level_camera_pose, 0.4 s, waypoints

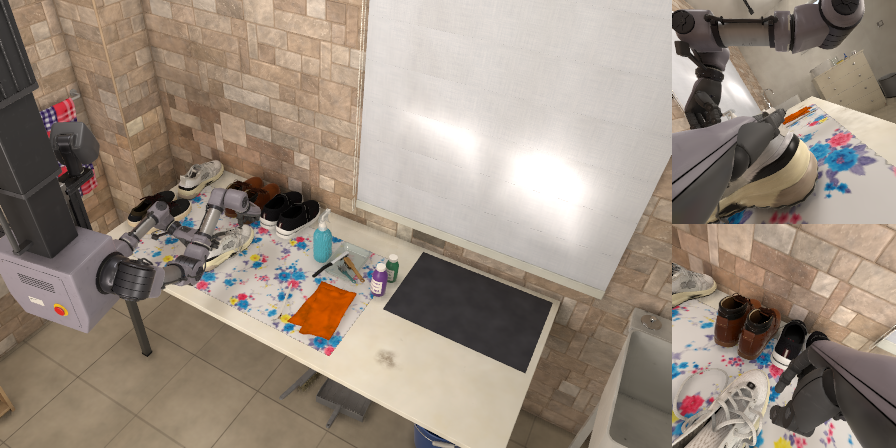R -345 1435 1724, -24 97 5, 53 9 84, 7, tips 15 31 124, 22 62 126, 5 43 74, -11 40 66, -27 38 59. L -530 1546 1636, 40 86 -30, -83 49 28, 30, tips 56 -103 74, 30 -144 96, 5 -153 102, -20 -145 97, -45 -127 79. Base. Camera 2333, 1 64 77, 100 -2 0
R414859681476597505553509584007t500500500i500500500m500500500r500500500l500500500 L368886659540586470417549528030t500500500i500500500m500500500r500500500l500500500 B500500500

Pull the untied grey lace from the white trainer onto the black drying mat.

R412859681475597503553511584000t500504500i500497500m500501500r500501500 L366890658535588470414543526014t495499501i495509509r506513513l503499496
